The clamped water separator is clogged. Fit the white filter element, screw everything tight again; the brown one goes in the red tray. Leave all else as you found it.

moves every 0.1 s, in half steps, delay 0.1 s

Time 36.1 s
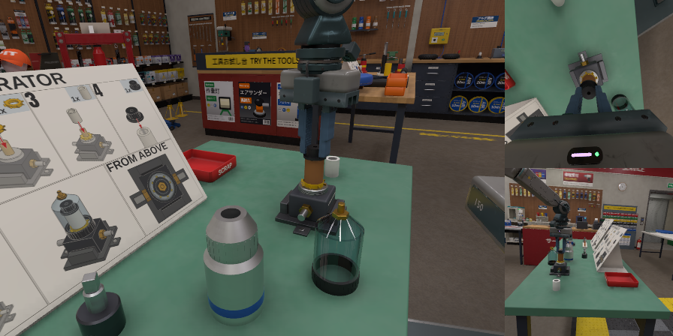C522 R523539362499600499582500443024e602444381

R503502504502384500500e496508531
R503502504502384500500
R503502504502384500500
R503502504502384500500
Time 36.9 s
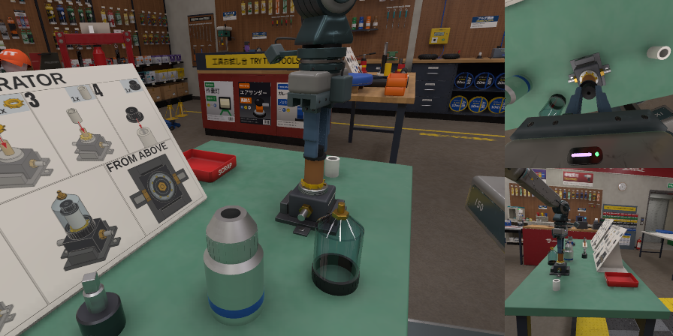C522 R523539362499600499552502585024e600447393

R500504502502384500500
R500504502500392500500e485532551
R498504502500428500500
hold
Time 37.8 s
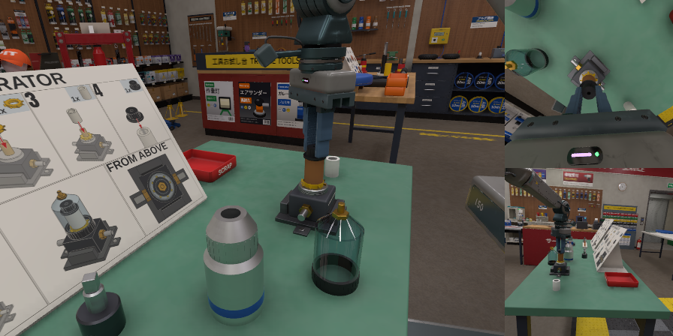C522 R523539363499600499463500593024e597454405

hold
R500500500500500500518
hold
hold
hold
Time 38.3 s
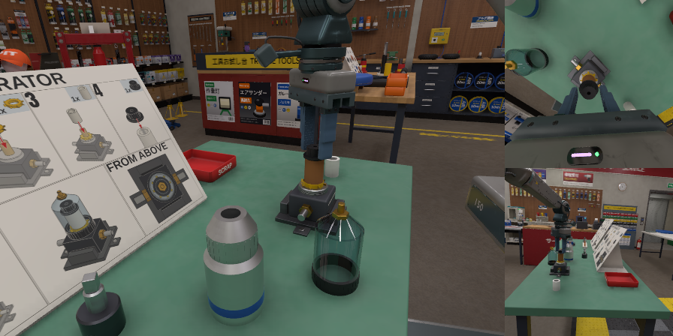C522 R523539363499600499462500593042e597454405

R500500500500518500500
R500502500500560500500
R500502500500598500500
R500500500500614500500
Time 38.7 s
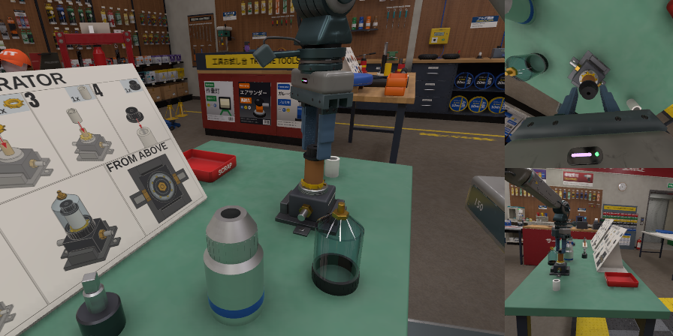C522 R523539363499600499478501598042e598453403

R500500500500616500500
R500500500500616500500
R500500500500616500500
R500498502500616500500
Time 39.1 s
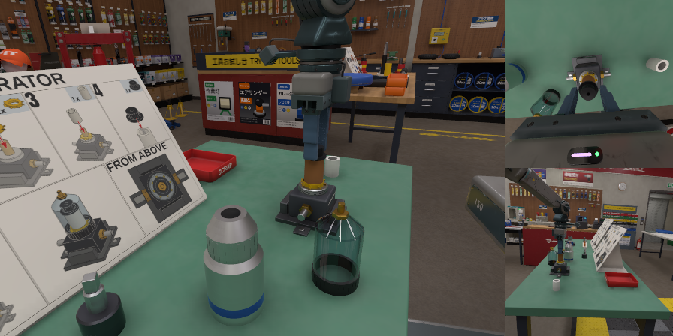C522 R523539363499600499555501583042e600448394

R500498500500616502500
R500498500502616502500
R502500500500614500500
R500500500500614500500
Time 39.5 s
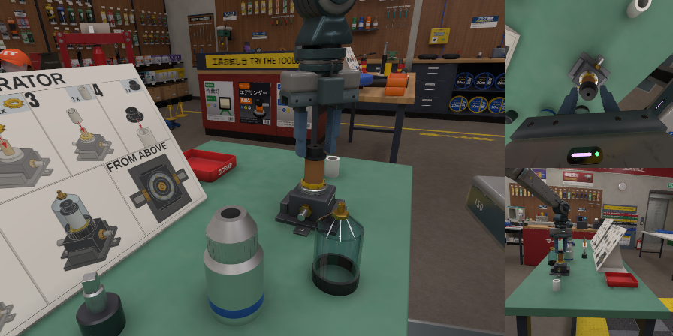C522 R523539363499600500599501517042e601445386

R500500502500616500500
R500498500500616500500
R500500500500616500500
R500498500500616500500
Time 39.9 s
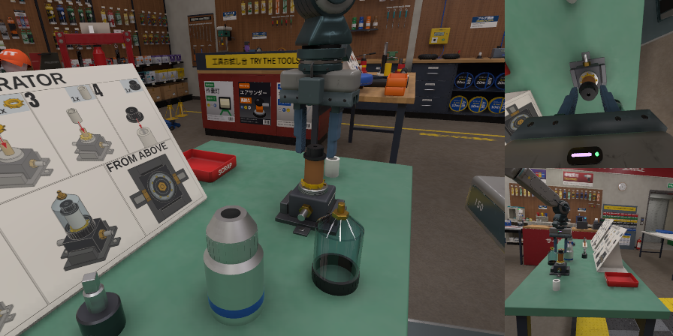C522 R523539363499600500581500441042e602443381

R500500500500616500500
R500500500500616500500
R500500500500616500500
R500498500500616502500
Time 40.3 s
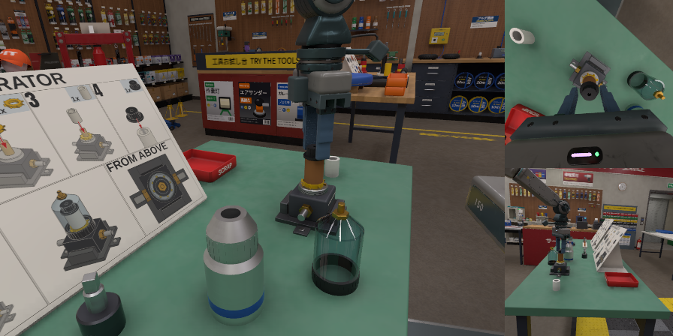C522 R523539363499600499512500401042e602443376

R502498500500616502500e502498488
R500500500500616500500
R500500500500616500500
R500500498500616500500
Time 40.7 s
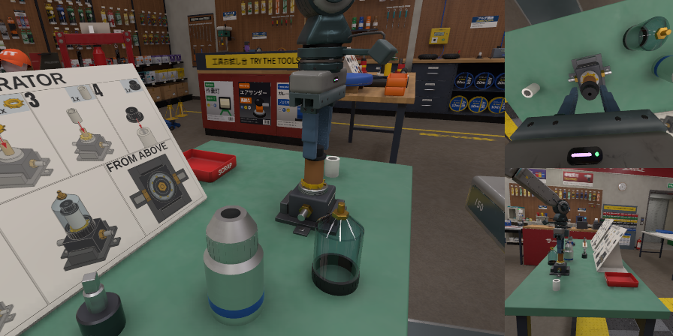C522 R523539363499600500437499423042e603442373

R502500500500616502500
R500500500500616502500
R500500500500616500500
R500498500498616500500
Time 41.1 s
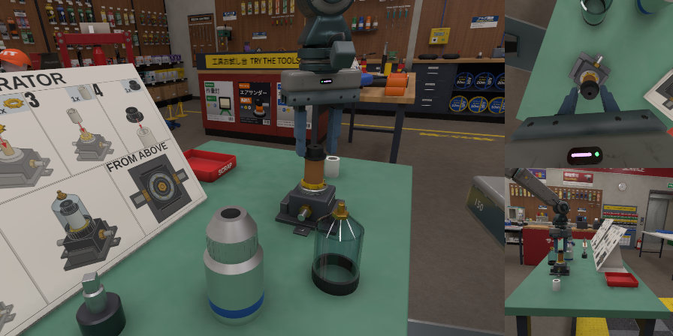C522 R523539363499600500400499493042e603442369

R500500502500616500500
R500500500500616500500
R500500498500616500500
R500500500500616502500
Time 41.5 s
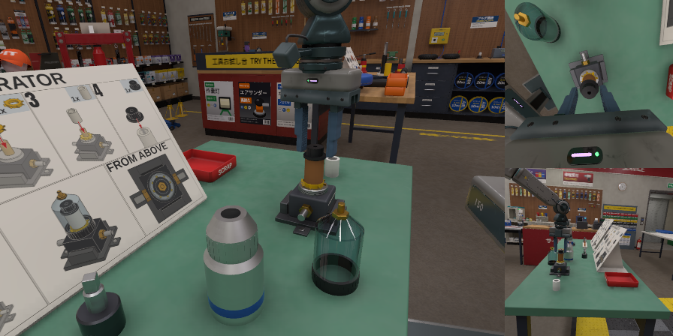C522 R523539363499600499426500567042e603442366

R500500500500598502500
R500500500500558500500
hold
hold
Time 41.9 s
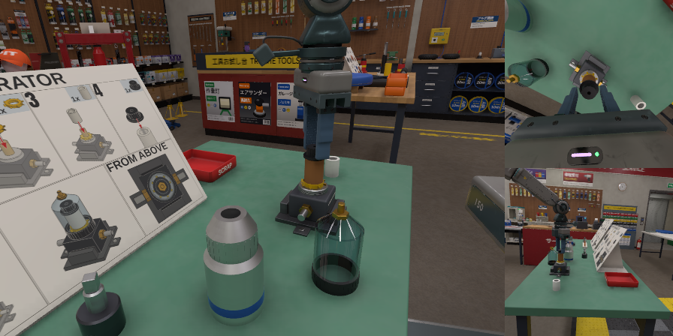C522 R523539363499600499482500598042e603442363

R500500500500498500471
hold
hold
hold
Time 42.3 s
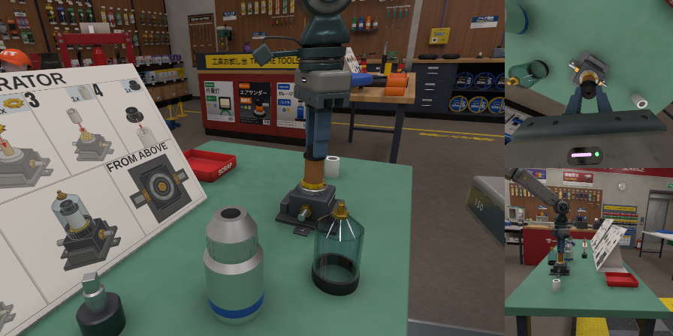C522 R523539363499600499483501599025e603442363

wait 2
R500500500500456500500
R500500500500410500500
R500500500500386500500
R500500500500384500500
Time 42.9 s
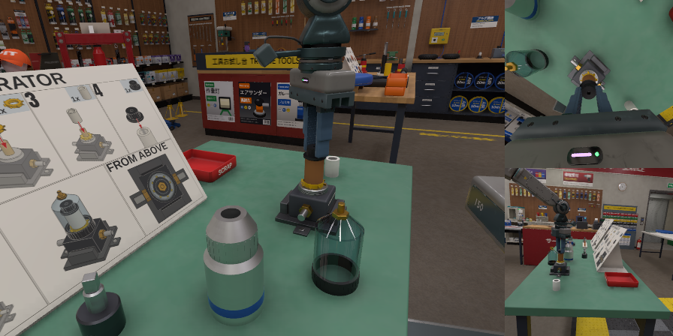C522 R523539363499600499455500589025e603442364

R500500500500384500500e501500522
R502500500500384500500
R502500500500384500500
R502500500500384500500
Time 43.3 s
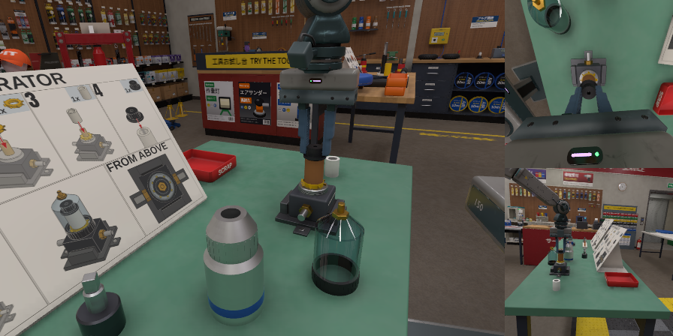C522 R523539363499600499404499530025e603442368

R502500500500384500500
R502500500500384500500
R504500499502384500500
R504500499502384500500
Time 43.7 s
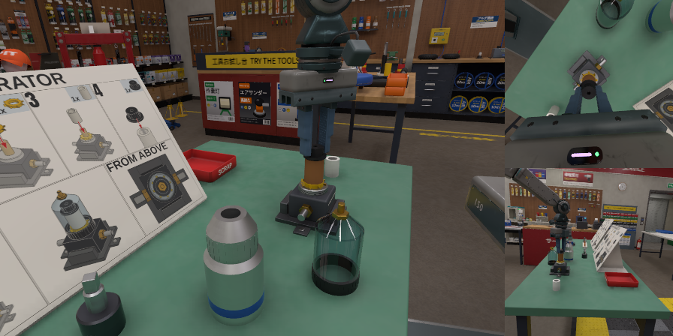C522 R523539363499600499413499451025e603442371

R504500499500384498500
R504500501500384498500
R502500502500384498500e497502525
R502500502502384498500
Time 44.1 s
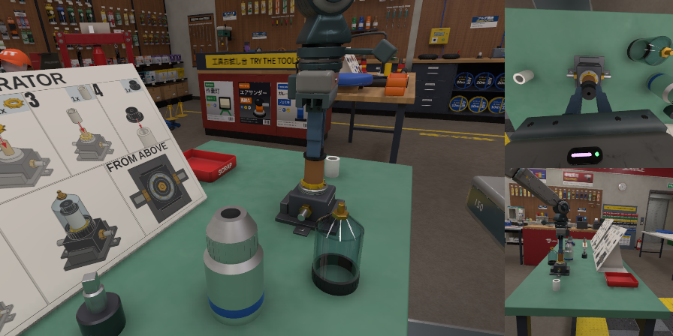C522 R523539363498600499475499403024e603442374

R502500502502384498500
R502500502502384498500
R502500502502384498500
R502500502502384500500
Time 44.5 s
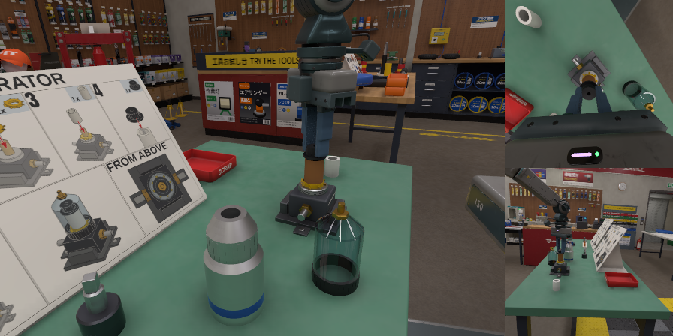C522 R523539363499600499553500415024e602443379

R502500502502384500500
R502500502502384500500e496508531
R502500502502384500500
R502500502502384500500
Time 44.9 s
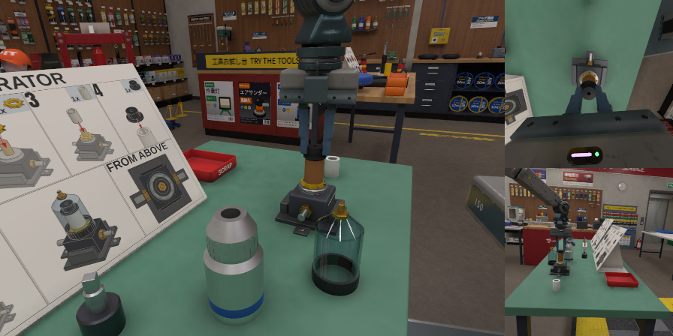C522 R523539363499600499598501480024e602444384

R502498502502384500500
R502498502502384500500
R502498502502384500500
R502498502502384498500
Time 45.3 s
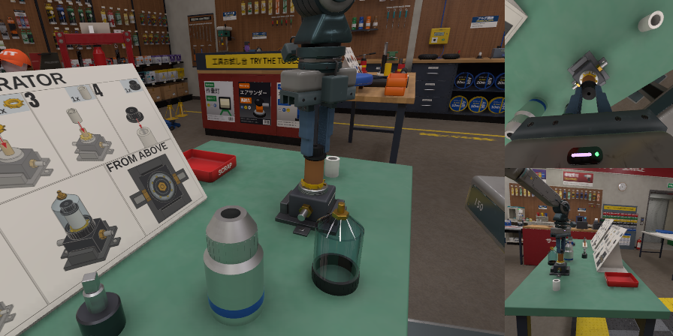C522 R523539363499600499582501557024e601446390

R502498502500384498500
R502498502500384498500e491524548
R502498502502384498500
R502498502502390498500e486534555
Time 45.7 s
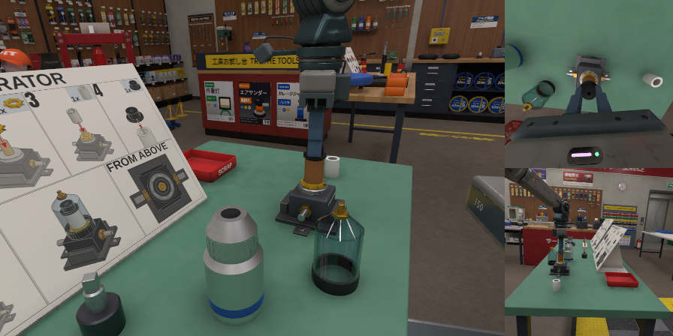C522 R523539363499600499515501599024e599449398

R502498500500428498500
R500500502
R502500502500496500500
hold
